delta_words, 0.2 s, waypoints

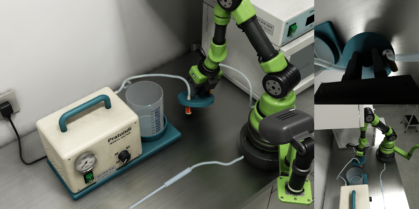R 85 950 1028, -33 94 11, 83 23 51, 25. Camera 1048, -3 70 71, 100 4 0

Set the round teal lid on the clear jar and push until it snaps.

R left 3 up 43 near 3 tipaway 4 ccw 8 tipleft 2 close 25
